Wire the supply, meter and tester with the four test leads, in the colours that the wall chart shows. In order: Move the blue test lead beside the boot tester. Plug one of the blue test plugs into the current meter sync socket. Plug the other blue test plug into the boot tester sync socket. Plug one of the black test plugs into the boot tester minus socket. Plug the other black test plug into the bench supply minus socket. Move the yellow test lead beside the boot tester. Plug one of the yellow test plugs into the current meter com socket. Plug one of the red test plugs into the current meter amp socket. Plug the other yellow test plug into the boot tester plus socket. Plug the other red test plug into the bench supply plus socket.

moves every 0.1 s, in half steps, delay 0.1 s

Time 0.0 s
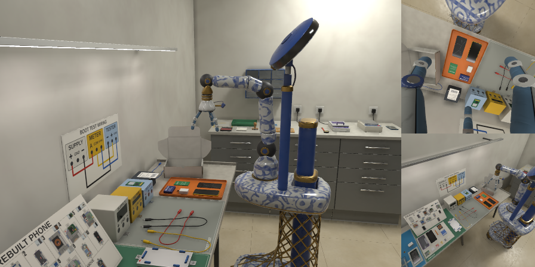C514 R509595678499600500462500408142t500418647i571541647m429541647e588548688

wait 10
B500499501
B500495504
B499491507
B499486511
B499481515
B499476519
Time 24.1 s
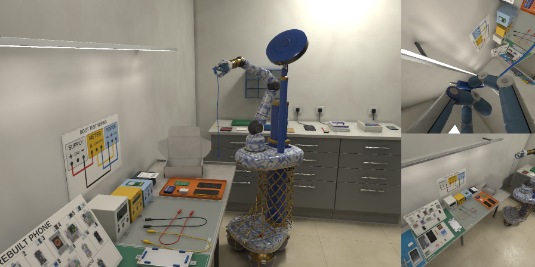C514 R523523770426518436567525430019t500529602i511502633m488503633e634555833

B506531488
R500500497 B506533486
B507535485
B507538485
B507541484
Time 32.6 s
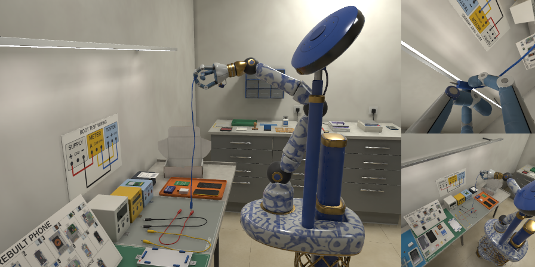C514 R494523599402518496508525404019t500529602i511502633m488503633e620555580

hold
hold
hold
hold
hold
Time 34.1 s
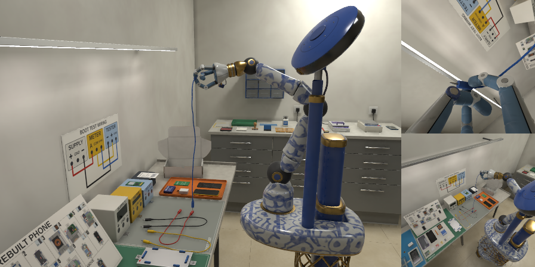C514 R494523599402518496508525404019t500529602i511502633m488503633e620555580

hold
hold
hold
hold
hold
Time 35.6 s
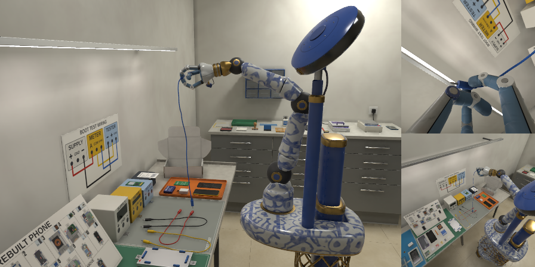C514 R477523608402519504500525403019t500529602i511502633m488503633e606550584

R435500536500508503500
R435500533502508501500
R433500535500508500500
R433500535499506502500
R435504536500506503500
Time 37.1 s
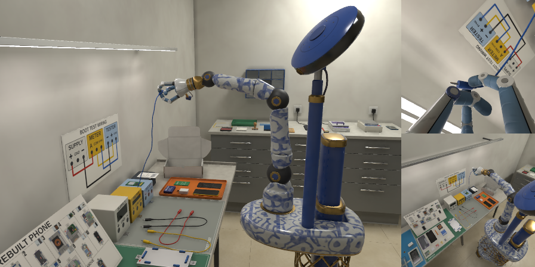C514 R453544632405527518489526404019t500529602i511502633m488503633e585548593

R570576503501494468500
R575582504502492464500
R574582506500492460500e519502482
R568586507500490457500
R562588507501486453500
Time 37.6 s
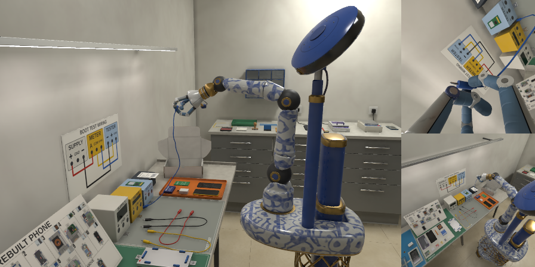C514 R471565634415551514502529404019t500529602i511502633m488503633e594548588

R554592511499484449500
R546594515497484448500
R535600517494482445500
R525606519491480446500
R511612521490478444500
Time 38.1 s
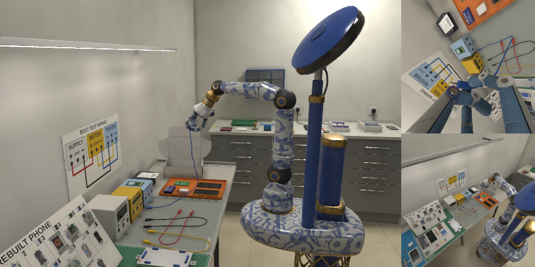C514 R486591636444583503527521406019t500529602i511502633m488503633e589548592

R503614520488476446500
R492618517486474449500
R484622511485472453500
R479624504486470456500
R473626499486470459500
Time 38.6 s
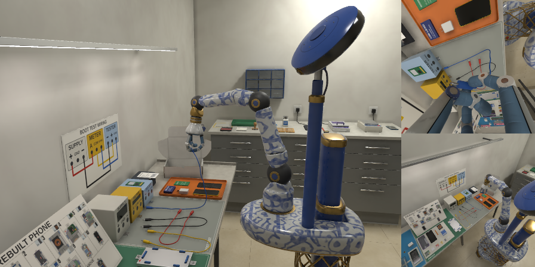C514 R487622640490598485552492415019t500529602i511503633m488503633e563553609

R469628494487470467500
R466628492489472474500
R464626491494474485500
R462626491498478493500
R462624494500482497500
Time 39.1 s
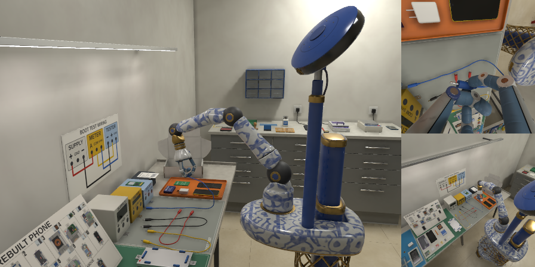C514 R480656639523594476566467433019t500529602i511503633m488503633e536573623

R464618495500488500500
R469602501500494503500
R475582503
R480558503
R486538502
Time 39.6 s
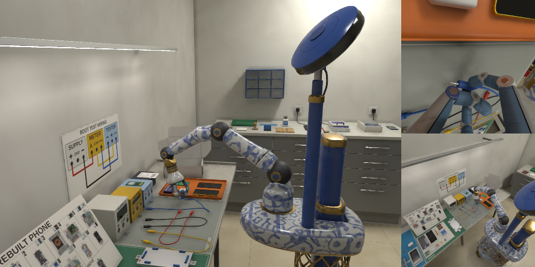C514 R471685638527594478572465441019t500529602i511503633m488503633e523592627

R493518502502498501500
hold
hold
hold
hold
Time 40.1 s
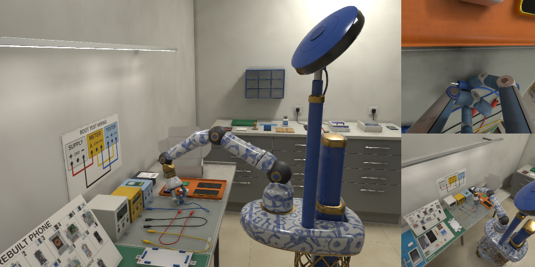C514 R469690638527594479573466441019t500529602i511503633m488503633e520596627

hold
Ri494499497m506499497
R500496500500502500500i499500500m501500500
R506482499500504500500t500499500i501501500m499501500
R510466497500512500500t500498501i502501500m499501500
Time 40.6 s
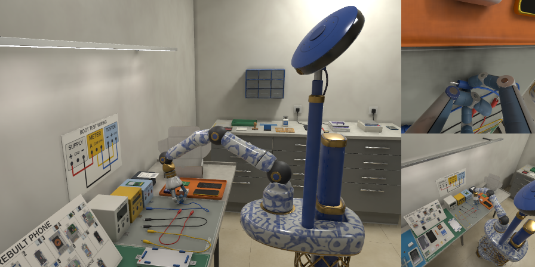C514 R469690638527594478572466440020t500529602i512502634m487503634e521595627

R509454492500530500500t500497501i502501499m498502499
R501452486498550499500t500495504i502502500
R491458478497566498500t500479517i505505499m494505499
R482466474496576499500t500469524i506506500m494506500
R476476472496580499500t500469522i503505500m497505500
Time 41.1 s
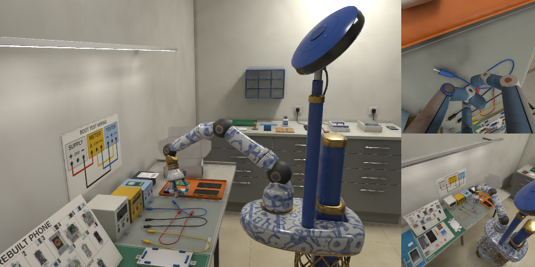C514 R469679634516594468542465416017t500515613i516506633m483506633e526586627

R475482471496580499500t500476513i500502500m500502500
R473488469496582499500t500486507i497500500m503500500e518466476
R473492469497582500500t500492504m503499500
R471496473496582502500t500496502
R468498476496582502500
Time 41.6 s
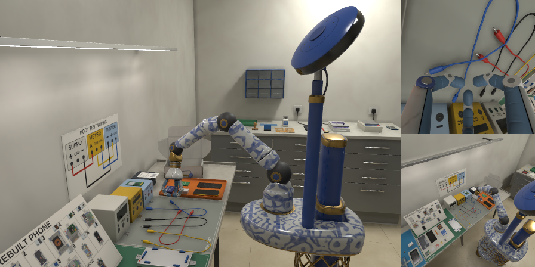C514 R461675626489592463474461412019t500484632i516509633m484509633e531577622

R467500477498582503500
R465502481499582502500t500499500
R461506485498582503500
R457510487499582504500
R454512490500580503500
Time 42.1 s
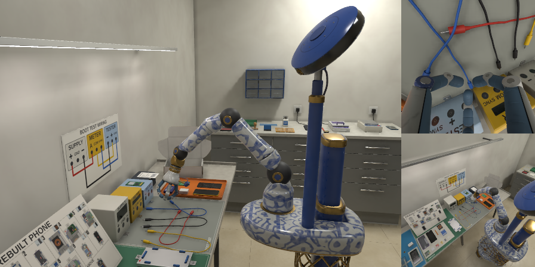C514 R450676622463591479421458455020t500482633i515509633m484509633e534571613

R450514492502578504500
R450518497502570504500
R452518501502558504500
R456518504502538504500e461538442
R462516506502518501500e467536467
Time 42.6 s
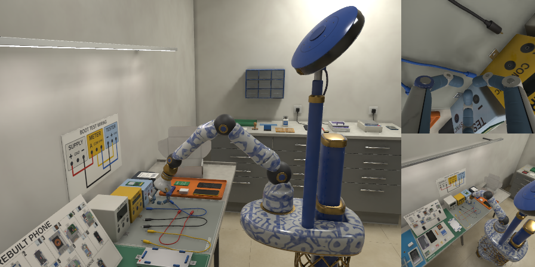C514 R437680622455589505411455510020t500482633i515509633m484509633e527575595

R478510503
hold
R500500500
hold
Rt500505504
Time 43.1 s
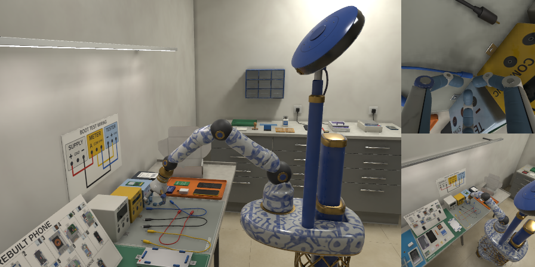C514 R433682622456589507412455513020t500482633i515509633m484509633e522580591

Rt500513504
Rt500519496
Rt500524485
Rt500523483
Rt500521481
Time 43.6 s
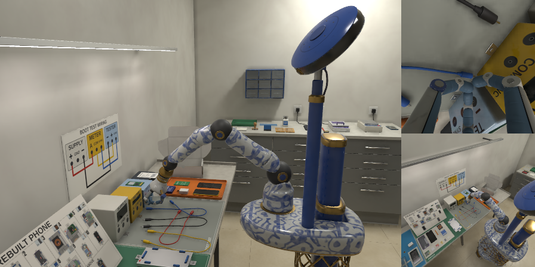C514 R433682622456589507412455513012t500506626i515509633m484509633e522580591

Rt500518480
Rt500512484
hold
hold
R502502501
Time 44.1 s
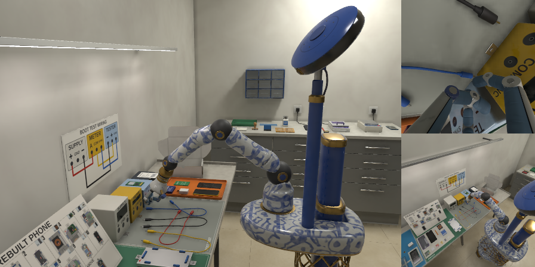C514 R433682622456589507412455513026t500528603i515509633m484509633e522580591

R504504501
R506508499
R506510499500498500500
R507510500
R507508500t500500499
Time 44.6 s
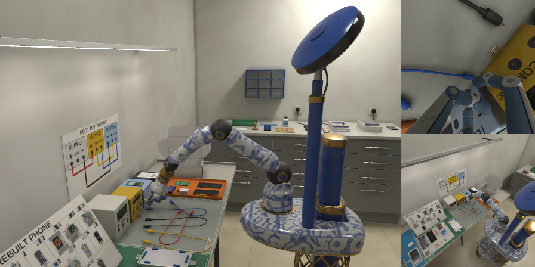C514 R435684622456589507412455512026t500528603i515509633m484509633e522580592

R506508499500498500500t500500498
R506510499
R507510500
R507510500499498502500t500500501
R507510500
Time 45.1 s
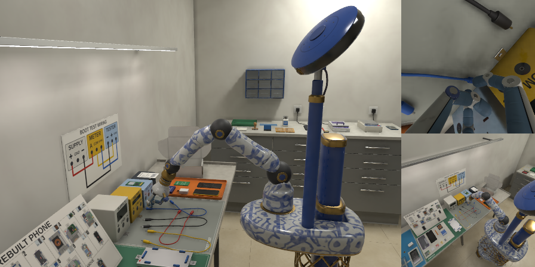C514 R436687622455589506411455512027t500528601i515509633m484509633e522580593

R504510501t500500502
R502510501t500500501
R500512500
R500512500
R500510500t500500499
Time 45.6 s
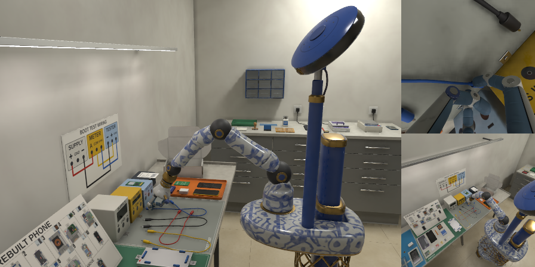C514 R437690622455589505412455511027t500528603i515509633m484509633e522580596

R500510500t500500498
R500510500
R500512500
R500498500t500500501
R500498500
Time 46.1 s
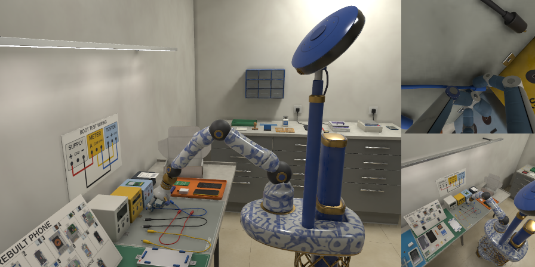C514 R437691622454589506412454511027t500528601i515509632m484510632e521581596

Rt500500502
hold
hold
hold
R500498500t500500499
R500496500t500500498
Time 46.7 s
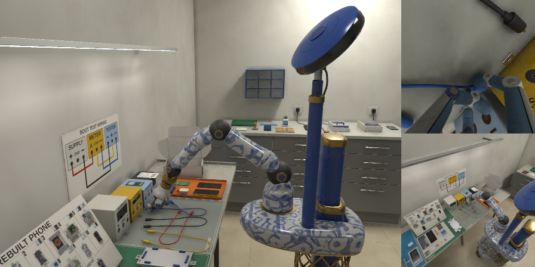C514 R437691622455589505412455511027t500528603i515509633m484509633e521581596

hold
hold
hold
Rt500500501i491495502m508495502
Rt500500502i488493495m512493496
Ri487493493m512493494
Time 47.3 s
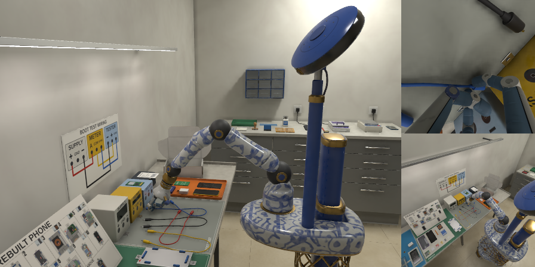C514 R437691622455589505412454511022t500528601i512507634m487507634e521581596

Ri486491487m513492490
Ri486493487m515494488
Rt500500498i485496486m516496486
Ri484499487m516499487
Rm516500488
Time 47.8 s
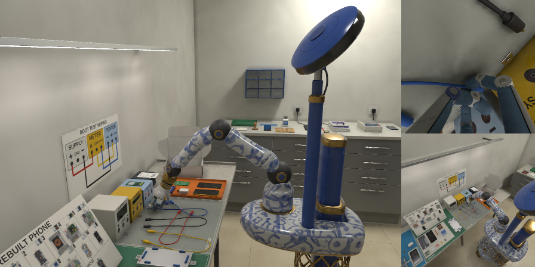C514 R437691622455589505412454511013t500528602i508499629m492499629e521581596

Ri484500489m515500489
Ri486500491
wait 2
R500484500
R501468498500502500500
R504456488500506500500
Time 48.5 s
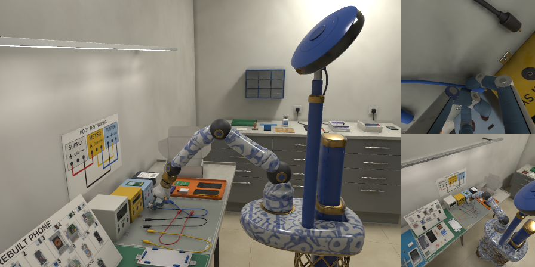C514 R437688622455589505412454511013t500528601i508499629m492499629e522581596

R507454475501508498500
R509468462503508500500
R510488454502506501500
R502504464500504500500
R493508480
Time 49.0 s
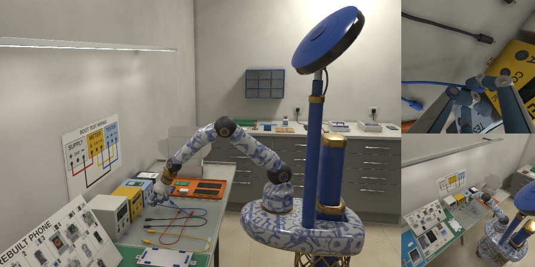C514 R439681614455589509413454516014t500528601i508499629m492499629e526575586

R492508491
hold
hold
hold
hold
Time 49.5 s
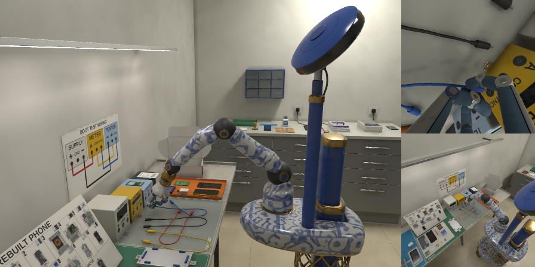C514 R438682612455589509413455517013t500528601i508499629m492499629e525577584

hold
hold
hold
hold
hold
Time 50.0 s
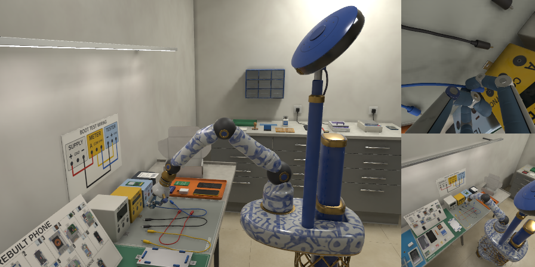C514 R438682612455589509413455517014t500528601i508499629m492499629e525577584

hold
R495500504
R488500506500502497500
R487500507
R487500507
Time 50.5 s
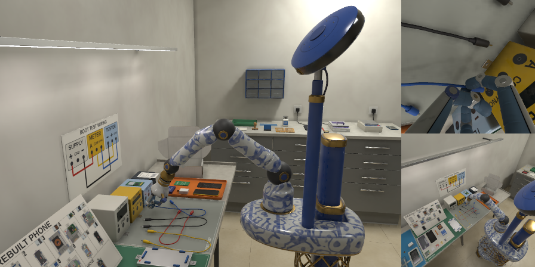C514 R436682613456590509412456517013t500528601i508499629m492499629e524578584

R487500507
R487500507500500497500
R490502507
R491502506
R489500504
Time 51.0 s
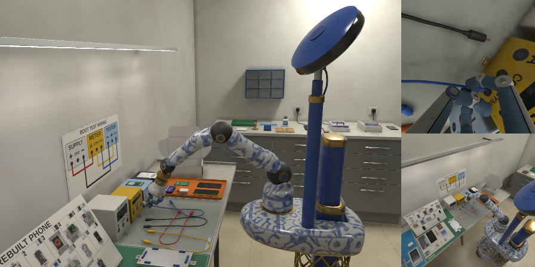C514 R433683615458590509411457518014t500528601i508499629m492499629e522581584

R488498503
R488496503
R483492502
R479492504
R478496503
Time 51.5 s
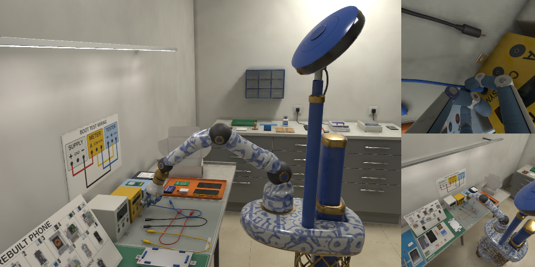C514 R430682616458590509411457518014t500528601i508498628m492498628e520583584

R476498505
R474500505
R475502506
R474500505
R475500506
